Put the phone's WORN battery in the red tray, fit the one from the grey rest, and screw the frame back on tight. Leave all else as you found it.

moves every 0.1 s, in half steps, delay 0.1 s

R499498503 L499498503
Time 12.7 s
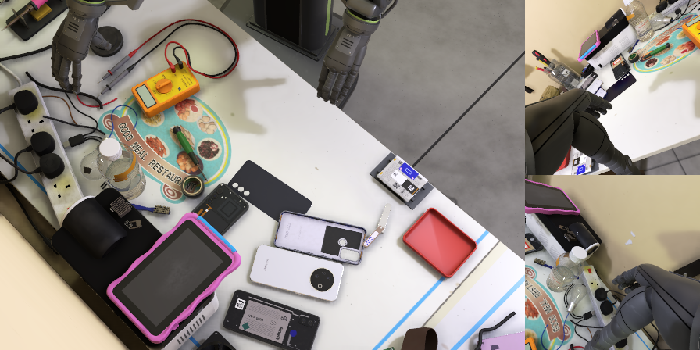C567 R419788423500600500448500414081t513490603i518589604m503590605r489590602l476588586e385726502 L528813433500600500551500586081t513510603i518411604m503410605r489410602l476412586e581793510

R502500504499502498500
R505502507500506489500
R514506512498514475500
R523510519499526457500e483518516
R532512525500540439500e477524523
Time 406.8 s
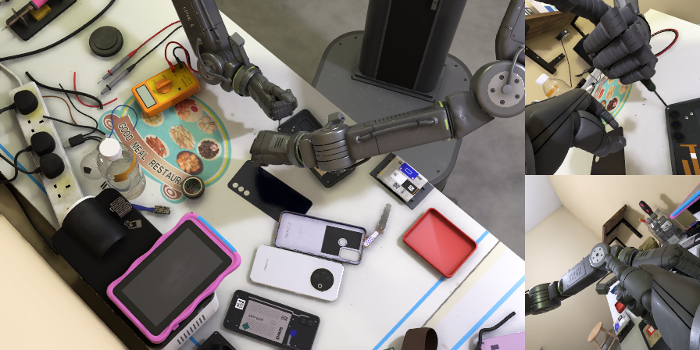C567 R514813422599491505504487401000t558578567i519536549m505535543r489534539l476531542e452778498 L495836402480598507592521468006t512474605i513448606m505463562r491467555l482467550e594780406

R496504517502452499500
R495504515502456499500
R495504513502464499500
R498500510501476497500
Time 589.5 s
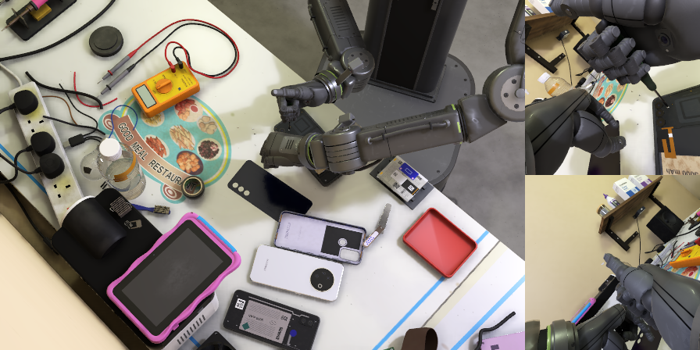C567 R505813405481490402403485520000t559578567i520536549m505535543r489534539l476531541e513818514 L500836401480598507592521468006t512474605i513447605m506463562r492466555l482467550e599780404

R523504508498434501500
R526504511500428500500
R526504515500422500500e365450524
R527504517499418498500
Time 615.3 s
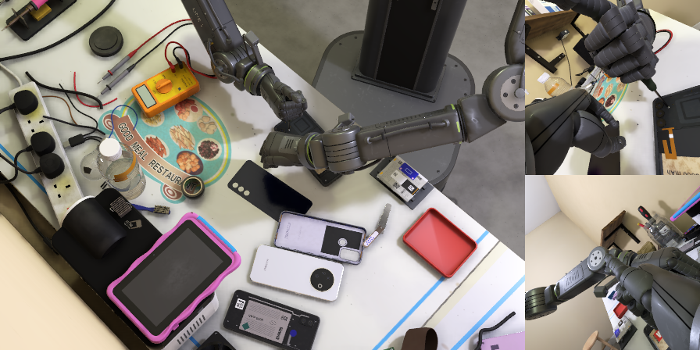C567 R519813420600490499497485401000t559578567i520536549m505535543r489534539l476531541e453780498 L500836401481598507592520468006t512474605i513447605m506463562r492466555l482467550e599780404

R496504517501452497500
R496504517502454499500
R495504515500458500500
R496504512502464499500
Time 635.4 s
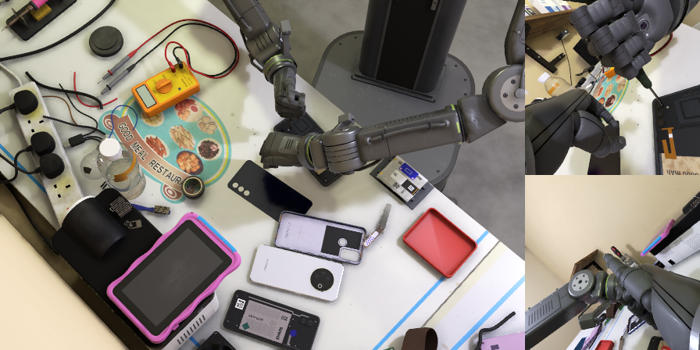C567 R517810410571487431430483431000t559578567i520536549m505535543r490534539l476531541e470798517 L499836401481598507592521468006t512474605i513447605m506463562r492466555l482467550e599780404

R460506478506632500500
R458508483506634498500
R454508489503634497500
R459508495503626497500
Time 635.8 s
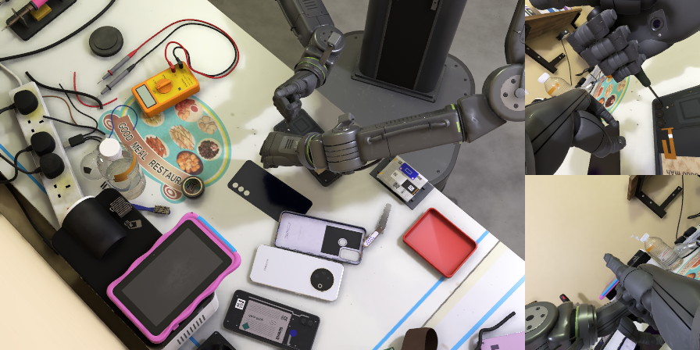C567 R507811406502488401401484500000t559578567i520536549m505535543r490534539l476531541e505816518 L500836401481598507592521468006t512474605i513447605m506463562r492466555l482467550e599780404

R474506500502590499500
R490504502502548499500
R497504503
hold
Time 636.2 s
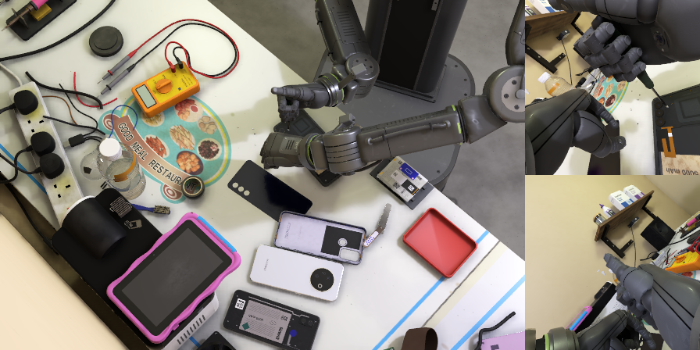C567 R503812406464489407408484537000t559578567i520536549m505535543r490534539l476531541e522819509 L500836401481598507592521468006t512474605i513447605m506463562r492466555l482467550e599780404

R499504503
hold
hold
hold
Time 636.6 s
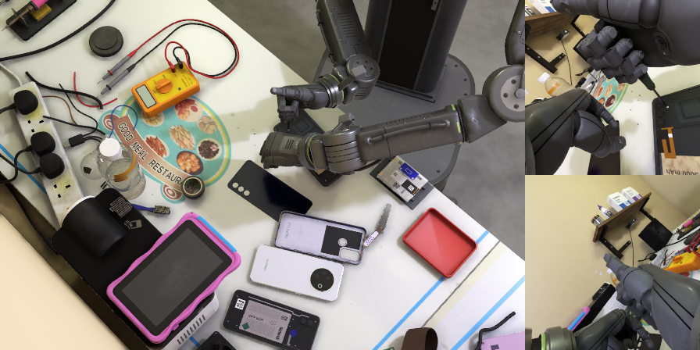C567 R503813406464490407409485537000t559578567i520536549m505535543r490534539l476531541e522819508 L500836401481598507592521468006t512474605i513447605m506463562r492466555l482467550e599780404

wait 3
R501500502
hold
hold
R501504502
hold
R503506503500490500500
R508504503499480498500e468498518
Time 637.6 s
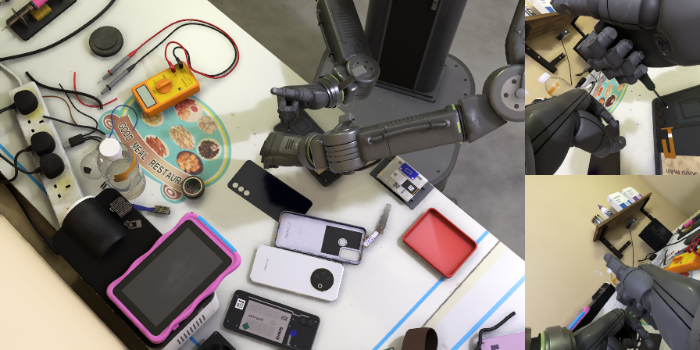C567 R503813406465490407408484536000t559578567i520536549m505535543r490534539l476531541e522819509 L500836401480598507592521468006t512474605i513447605m506463562r492466555l482467550e599780404

R510504502497470499500
R514504503497462499500
R519504503498452501500
R522504506498444501500
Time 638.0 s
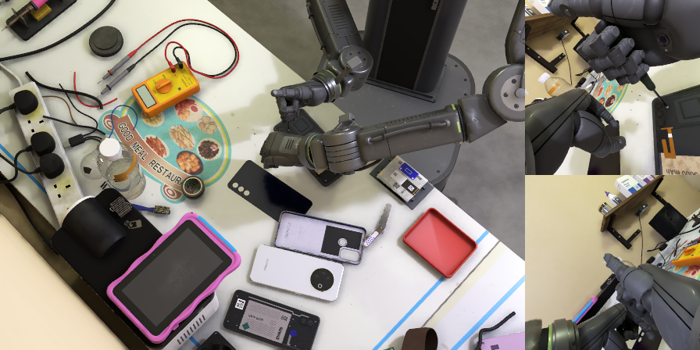C567 R505813405485490402403485516000t559578567i520536549m505535543r490534539l476531541e513818514 L500836401480598507592521468006t512474605i513447605m506463562r492466555l482467550e599780404

R523504508498434501500
R524504511499428498500
R526504515499422498500
R525502518497418499500
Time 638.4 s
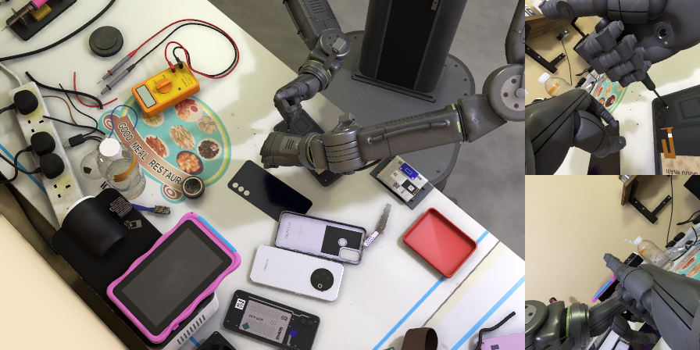C567 R511813406525490404404485477000t559578567i520536549m505535543r490534539l476531541e495812521 L500836401480598507592521468006t512474605i513447605m506463562r492466555l482467550e599780404

R524502520497416499500
R523504523500416500500
R519504525500418500500
R515504524500420500500
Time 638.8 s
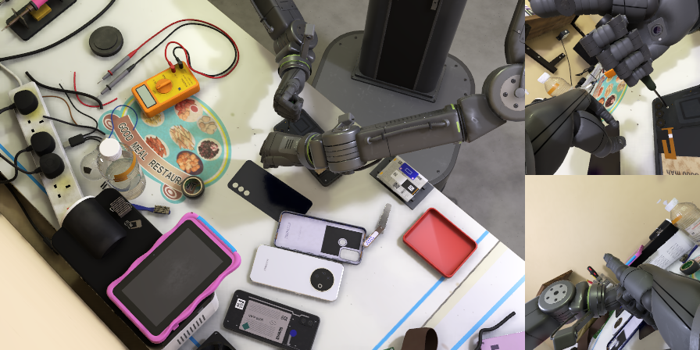C567 R516813410567489427426484435000t559578567i520536549m505535543r490534539l476531541e473800519 L499836401481598507592520468006t512474605i513447605m506463562r492466555l482467550e599780404

R510504524502426499500
R507504523502434499500
R507504521502442499500
R504504520500448500500
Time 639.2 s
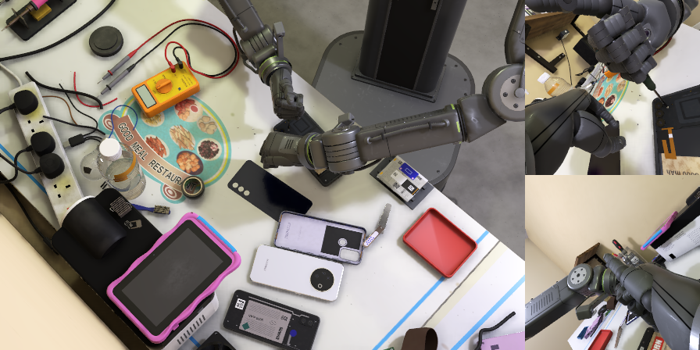C567 R518813415590490458457484411000t559578567i520536549m505535543r490534539l476531541e458788510 L500836401481598507592520468006t512474605i513447605m506463562r492466555l482467550e599780404

R503504518500450500500
R501504519501450497500
R499504518501452497500
R499504518502452499500
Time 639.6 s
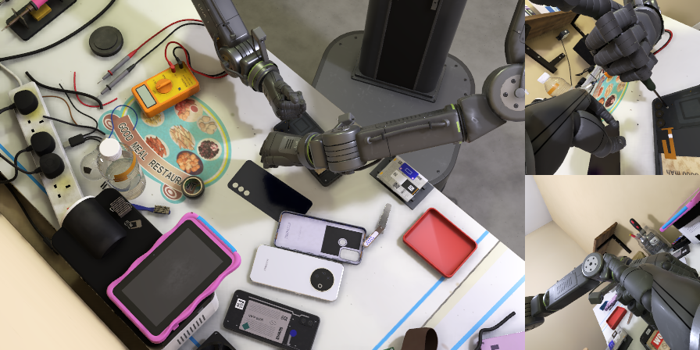C567 R519813419598490485484484403000t559578567i520536549m505535543r490534539l476531541e454782502 L500836401481598507592520468006t512474605i513447605m506463562r492466555l482467550e599780404

R499504518502452499500
R496504517502452499500
R496504517501452497500
R496504517502452499500
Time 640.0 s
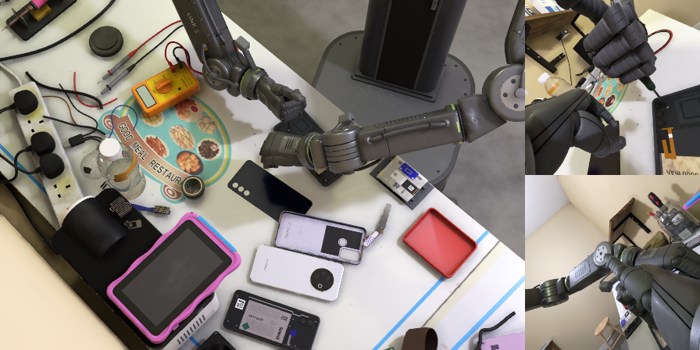C567 R518813422599490512511485402000t559578567i520536549m505535543r490534539l476531541e453779494 L500836401481598507592520468006t512474605i513447605m506463562r492466555l482467550e599780404

R495504515502456499500
R495504513502464499500
R498500510502476499500
R500496506
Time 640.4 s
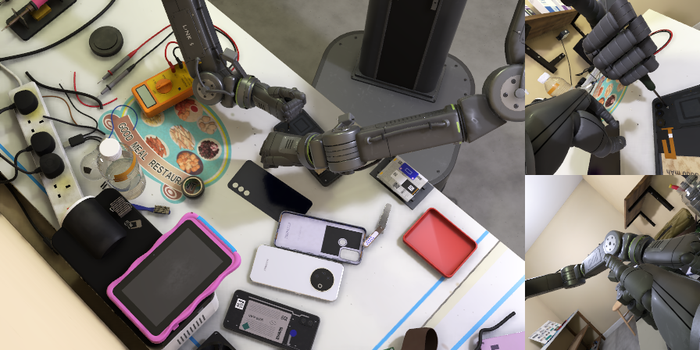C567 R517813425594491533532485406000t559578567i520536549m505535543r490534539l476531541e453778488 L500836401481598507592521468006t512474605i513447605m506463562r492466555l482467550e599780404

R502492504
R501490502
R503490501
hold
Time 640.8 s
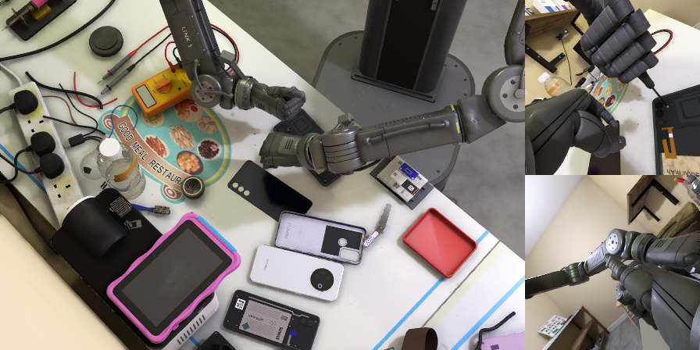C567 R517812425593490535534486407000t559578567i520536549m505535543r490534539l476531541e453777488 L499836401481598507592520468006t512474605i513447605m506463562r492466555l482467550e599780404

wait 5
R503498503
hold
hold
hold
R507496486497544499500
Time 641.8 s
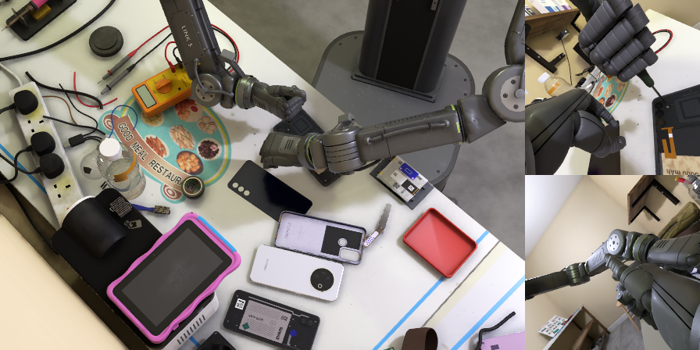C567 R517812425593490535534486407000t559578567i520536549m505535543r490534539l476531541e453777488 L499836401481598507592520468006t512474605i513447605m506463562r492466555l482467550e599780404

R514494470497586499500
R511494463499618498500
R505498461502626499500e534560616
R497502462504628500500
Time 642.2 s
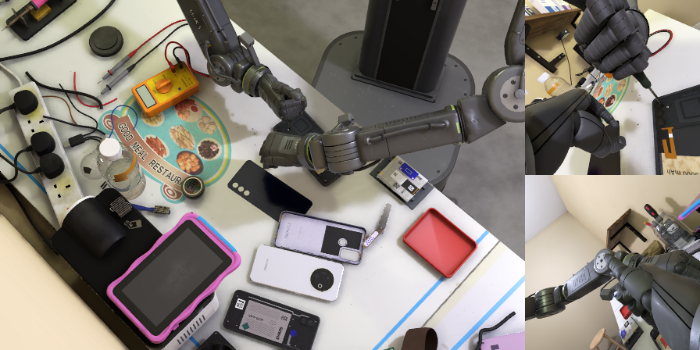C567 R519810417597488479477483404000t559578567i520536549m505535543r490534539l476531541e454782504 L499836401481598507592520468006t512474605i513447605m506463562r492466555l482467550e599780404

R493504462504628500500
R482504467504628500500e666642602
R469504472504632498500e701636570
R460506478506634498500e716618529
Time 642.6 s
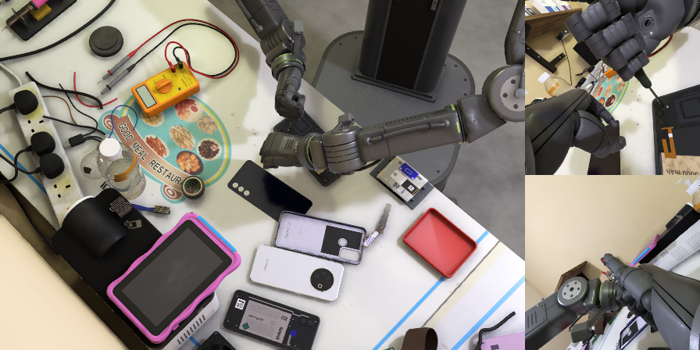C567 R515810409557487419418483445000t559578567i520536549m505535543r490534539l476531541e478804520 L500836401481598507592521468006t512474605i513447605m506463562r492466555l482467550e599780404

R455508482506634498500e723596482
R454510489506634498500e716572442
R459508495503626497500
R474506500501590497500
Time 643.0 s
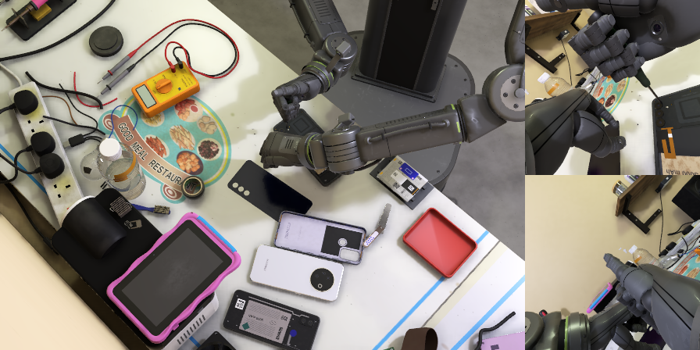C567 R505812405484489402403484518000t559578567i520536549m505535543r490534539l476531541e513818514 L500836401481598507592521468006t512474605i513447605m506463562r492466555l482467550e599780404

hold
R497502503
R499504503
R501504502500502500500
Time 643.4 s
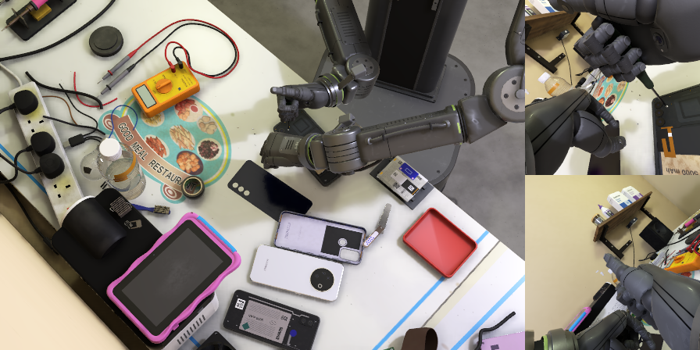C567 R502812406464489407408485537000t559578567i520536549m505535543r490534539l476531541e522819509 L500836401481598507592521468006t512474605i513447605m506463562r492466555l482467550e599780404

R501504502
hold
hold
hold
R501502502
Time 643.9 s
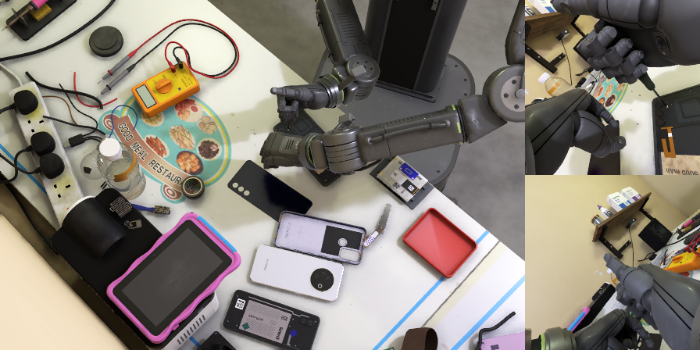C567 R502813406464489407409485538000t559578567i520536549m505535543r490534539l476531541e522819508 L500836401481598507592521468006t512474605i513447605m506463562r492466555l482467550e599780404

R502504504500498500500
R505504502500490500500
R508504503500480500500
R512504502500470500500
R514504503500462500500
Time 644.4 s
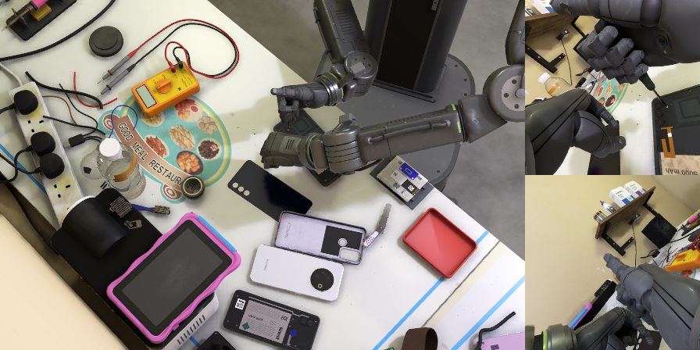C567 R504813406473490404405485529000t559578567i520536549m505535543r490534539l476531541e519818511 L500836401480598507592521468006t512474605i513447605m506463562r492466555l482467550e599780404

R519504505498452501500
R520504507497444499500
R523504508497434499500
R524504511499428498500e378464536
